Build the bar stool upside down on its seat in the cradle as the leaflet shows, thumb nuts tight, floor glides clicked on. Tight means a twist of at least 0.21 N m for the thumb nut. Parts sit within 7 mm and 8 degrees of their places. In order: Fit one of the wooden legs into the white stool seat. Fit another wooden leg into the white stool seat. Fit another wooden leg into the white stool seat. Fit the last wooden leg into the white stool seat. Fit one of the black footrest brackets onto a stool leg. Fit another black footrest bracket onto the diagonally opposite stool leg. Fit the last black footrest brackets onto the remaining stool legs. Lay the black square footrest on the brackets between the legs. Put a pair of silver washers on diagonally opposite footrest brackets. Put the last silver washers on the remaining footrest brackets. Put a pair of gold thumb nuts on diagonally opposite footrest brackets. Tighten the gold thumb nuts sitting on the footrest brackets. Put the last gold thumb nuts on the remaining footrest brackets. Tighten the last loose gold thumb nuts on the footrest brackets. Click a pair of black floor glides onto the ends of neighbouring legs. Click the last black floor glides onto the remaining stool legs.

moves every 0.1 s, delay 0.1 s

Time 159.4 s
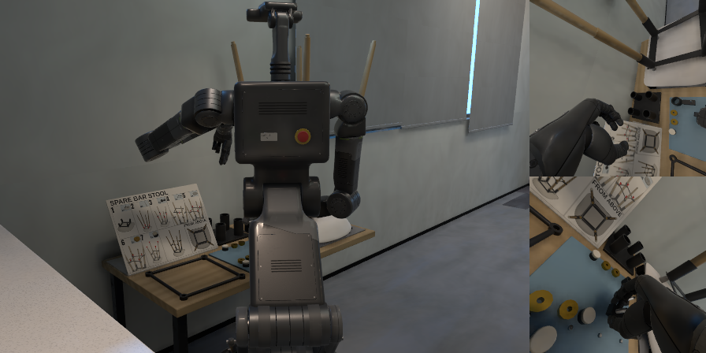C512 R496664697514598517447493585017t516531624i523563625m507563625r490541557l479541552e570604629 L458583707477597492497491400026t515473624i523431625m506432625r490460566l479461559e400559659

R519464494501499500500 L502533503503506500500
R533470488501498501500r500502499e538498490 L502533502502506500500
R544477483501498501500e549495487 L503533502502506499500e497512482
R549479482501498501500 L503533502502506499500m500501500
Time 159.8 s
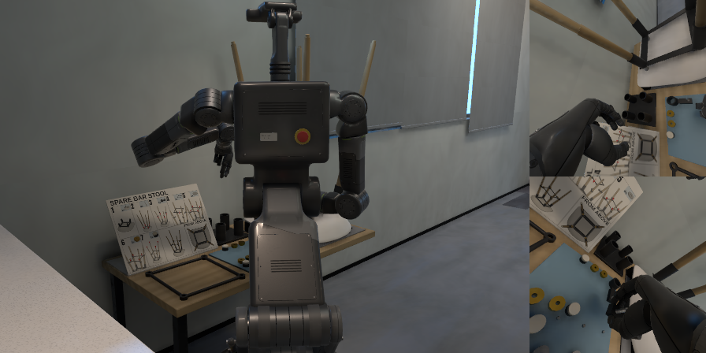C512 R503650695513598518446492584017t516531624i524563625m507563625r490542556l478542551e579604627 L459597708477597497488494401028t515474624i523431625m506431625r490460566l479461559e398563652

R548479482501498501500 L502532502502506499500
R547477483 L501532501503506499500
R544478485501499501500 L501529501502505499500
R539482487500499501500 L501523501502504500500
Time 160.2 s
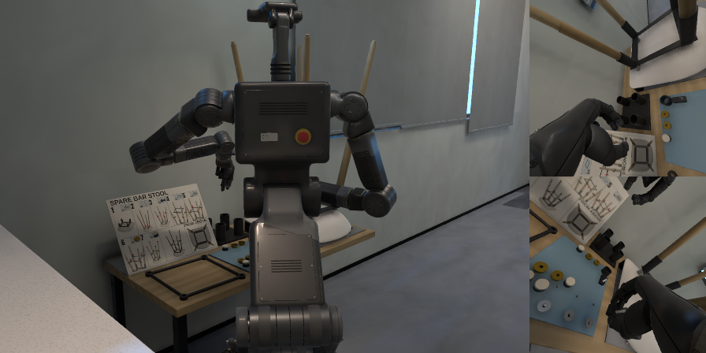C512 R522641687510598520444490582017t516531624i524563625m507563625r490543556l478542551e600599620 L460611709478598501480497402028t515474624i523431625m506432625r490460566l479461559e397567645

R528488492500499500500 L501515501501503500500
R513494497500499500500 L501507500
hold
hold
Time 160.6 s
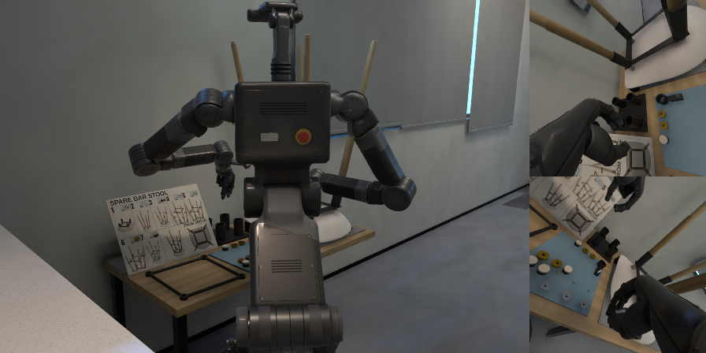C512 R534636683509597520443488581017t516531624i524563625m507563625r490543556l478542551e612592616 L460618709478598503476498403028t515474624i523431625m506432625r490460566l479461559e397569643

hold
hold
R501500500 L501499501
hold
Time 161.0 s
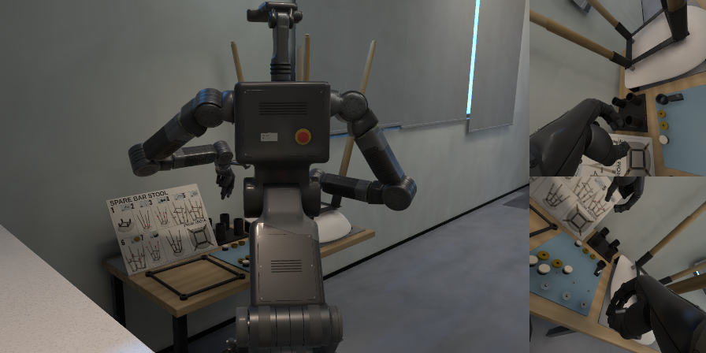C512 R533636683509598520443489581017t516531624i524563625m507563625r490543556l478542551e612592616 L460618709479598504476498403028t515474624i523431625m506432625r490460566l479461559e397569643

R501501501 L501500502
hold
hold
hold
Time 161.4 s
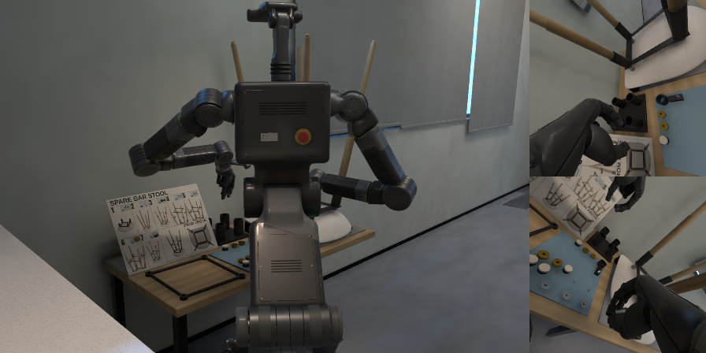C512 R534636683509598520443489581017t516531624i524563625m507563625r490543556l478542551e613592616 L460618709479598503476498403028t515474624i523431625m506432625r490460566l479461559e397569643

B500500496
B500500484
B499500466
B499499450
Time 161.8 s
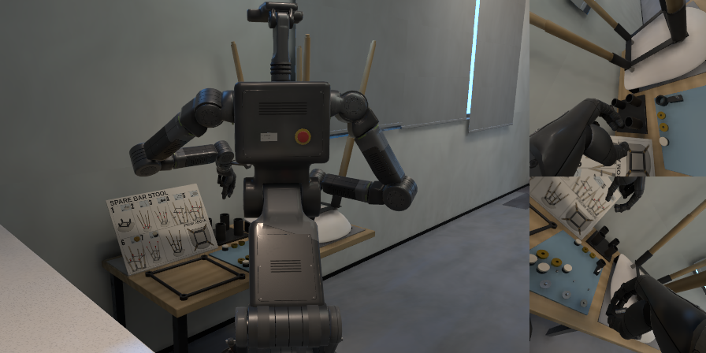C512 R535636683510598520444489582017t516531624i524563625m507563625r490543556l478542551e613592614 L462618710479598504474498404028t515474624i523431625m506432625r490460566l479461559e397569645

L501499500 B499499439
B499499434
B499500435
R500499500 B499500440
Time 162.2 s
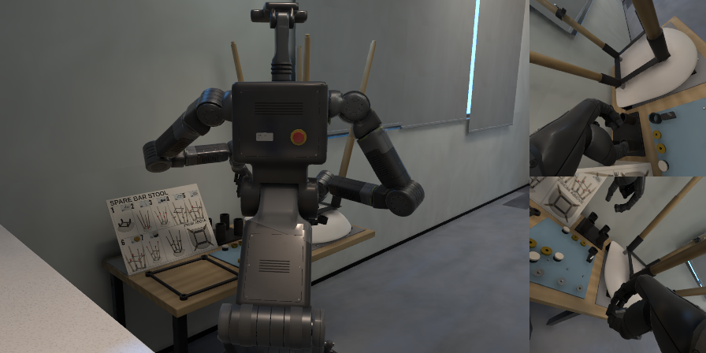C512 R547636678513598518459489590017t516531624i524563625m507563625r490543556l478542551e612592597 L480618717480598507458498409028t515474624i523431625m506432625r490460566l479461559e405569664

B499500450
B499499465
B500499483
hold
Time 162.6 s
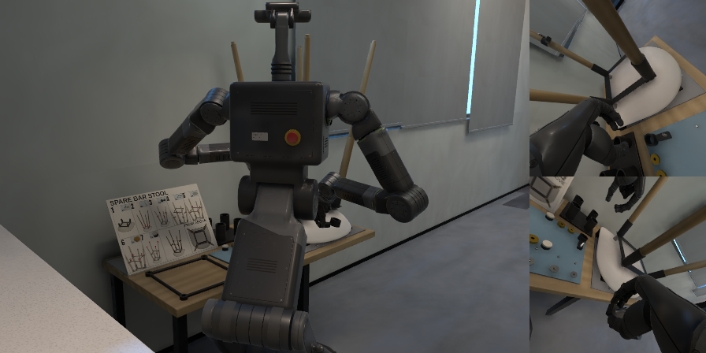C512 R556636672515598516473489596017t516531624i524563625m507563625r490543556l478542551e609592582 L496618721481598510445498417028t515474624i523431625m506432625r490460566l479461559e414569679

hold
hold
hold
hold
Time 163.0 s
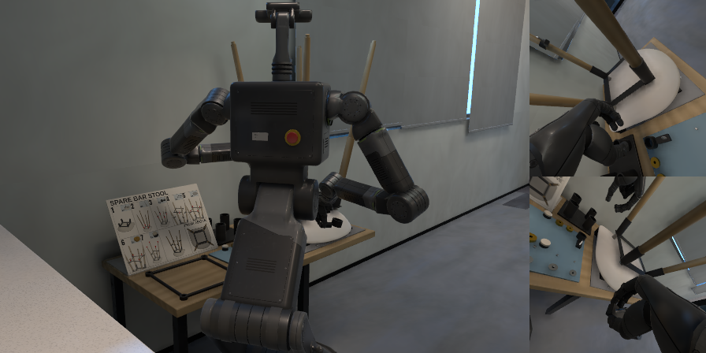C512 R557636672515598516474489596017t516531624i524563625m507563625r490543556l478542551e609592582 L497618721481598510444498417028t515474624i523431625m506432625r490460566l479461559e415569680

hold
L500515500501503499500
L500533500502506499500
L500548500502509498500
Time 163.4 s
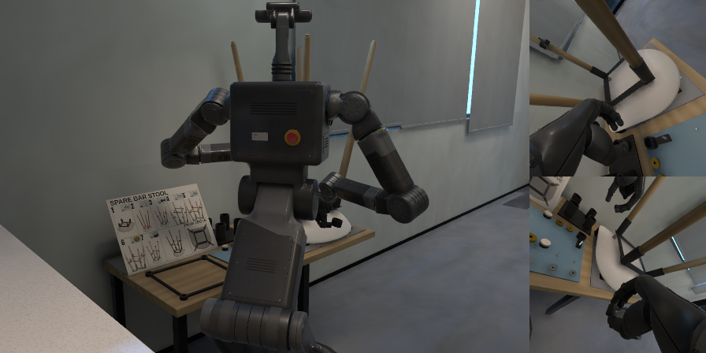C512 R557636672515598516474489596017t516531624i524563625m507563625r490543556l478542551e609592582 L497619721482598511443499418028t515474624i523431625m506432625r490460566l479461559e414569679

L500554500503510497500
L499558500503511497500
L499558499503512497500
L500551499502509497500e506512491
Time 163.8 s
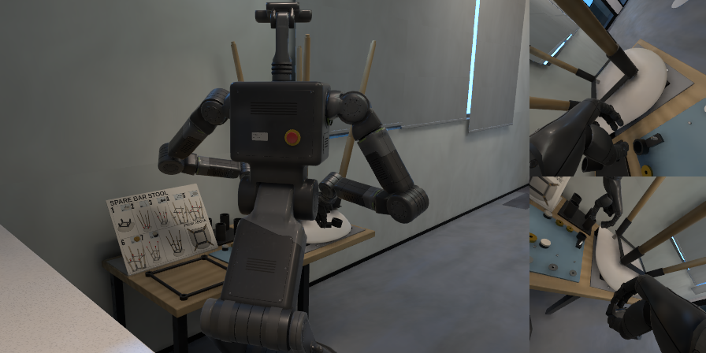C512 R557636672515598516474489596017t516531624i524563625m507563625r490543556l478542551e609592582 L497641721486598517433503426028t515474624i523431625m506432625r490460566l479461559e414574673

L500543499502506497500e508512493
L500524500
L501509500
hold
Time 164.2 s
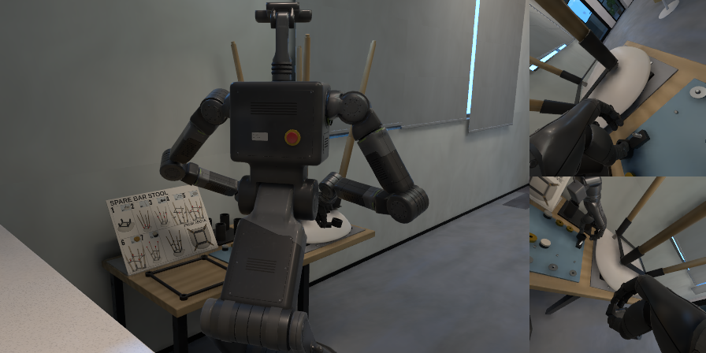C512 R557636672515598516474489596017t516531624i524563625m507563625r490543556l478542551e609592582 L497658721491598520426507433028t515474624i523431625m506432625r490460566l479461559e416578670

hold
hold
L501511500
L502523500
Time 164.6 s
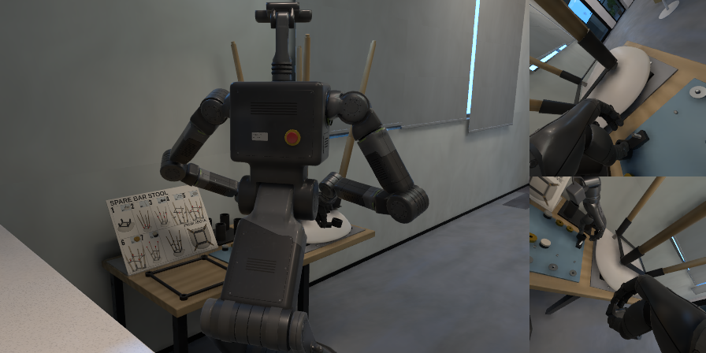C512 R557636672515598516474489596017t516531624i524563625m507563625r490543556l478542551e609592582 L497658721491598520426508433028t515474624i523431625m506432625r490460566l479461559e417579670

L502530499
L501528500
L500524500
L501518501500499500500
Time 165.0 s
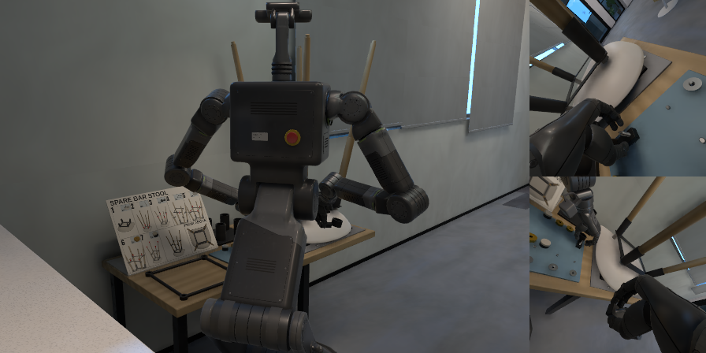C512 R557636672515598516474489596017t516531624i524563625m507563625r490543556l478542551e609592582 L497669721491598520426507433028t515474624i523431625m506432625r490460566l479461559e421584668

L500510501
hold
hold
Lt500501500
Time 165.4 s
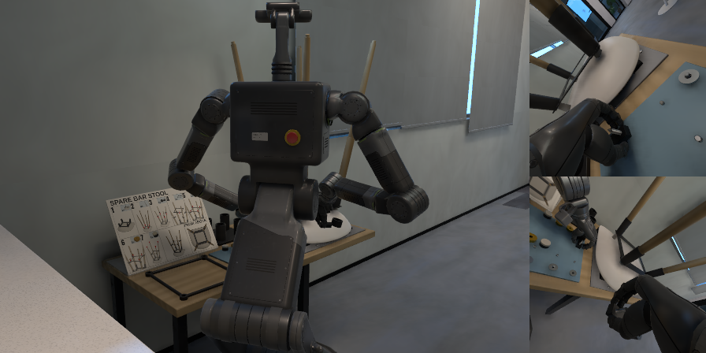C512 R557636672515598516474489596017t516531624i524563625m507563625r490543556l478542551e609592582 L497674721491598520427507432028t515474624i523431625m506432625r490460566l479461559e424586666

hold
Lt500496500i500504500m500505500
Lt500496500
Lt500496500i500504500m500505500
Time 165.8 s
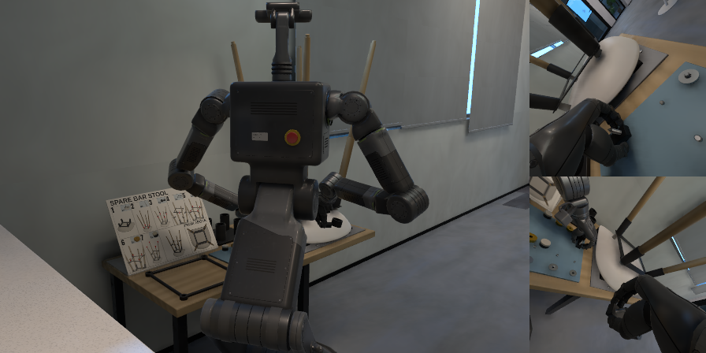C512 R557636672515598516474489596017t516531624i524563625m507563625r490543556l478542551e609592582 L497674721491598520427507432026t515474624i523432625m506433625r490460566l479461559e424586666

Lt500497500i500504500m500499500
Lt500499500i500504500m500499500
Lt500501500i500499500m500501500
Lt500491498i500503499m500506498r500500498l500500499
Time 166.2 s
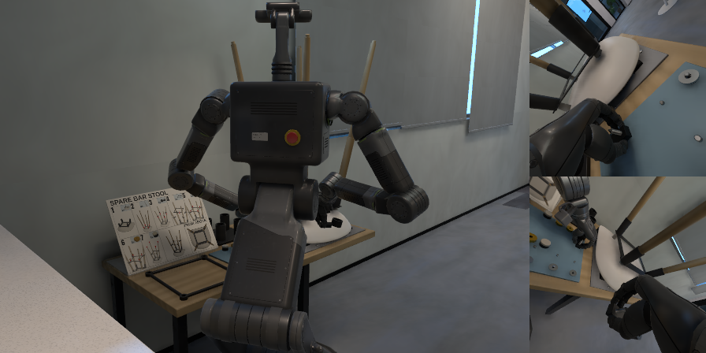C512 R557636672515598516474489596017t516531624i524563625m507563625r490543556l478542551e609592582 L497674721491598520427507432020t515471624i524436625m507435625r490460566l479461559e424586666

Lt501482494i499508497m499510496r500500497l500500497
Lt502477492i498511496m499512495
Lr500500497l501500498
Li499511497r500500497l501499498
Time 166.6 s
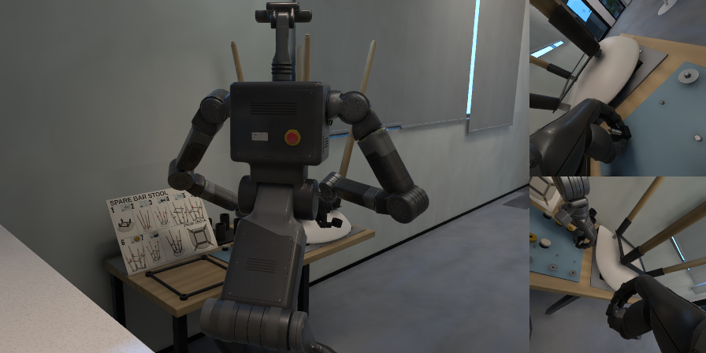C512 R557636672515598516474489596017t516531624i524563625m507563625r490543556l478542551e609592582 L497674721491598520427507432017t515469624i523437625m506437625r490460564l479460557e424586666

Lr500500497l500500498
Lr500500497l500500498
hold
Lr500499497l500499498
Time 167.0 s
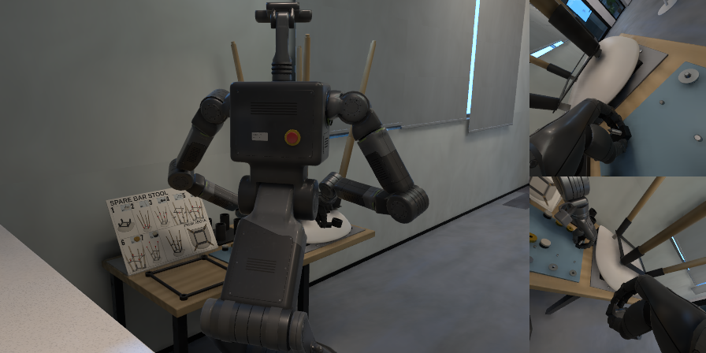C512 R557636672515598516474489596017t516531624i524563625m507563625r490543556l478542551e609592582 L497674721491598520427507432017t515469624i524437625m506437625r490460560l479460554e424586666

L501497500
L501487500
L501475501r499499498l500499498
L500467501
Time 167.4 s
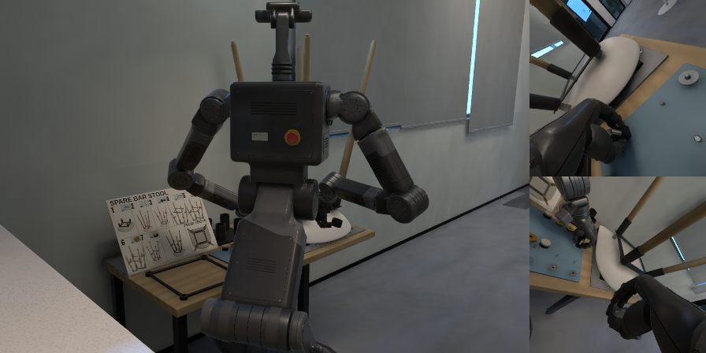C512 R557636672515598516474489596017t516531624i524563625m507563625r490543556l478542551e609592582 L497672721491598520427507432017t515469624i524438625m506437625r491459558l479459552e423585667

L500463501
L501459504e486480514
Rt501523492m498488495 L503455508
L504450514
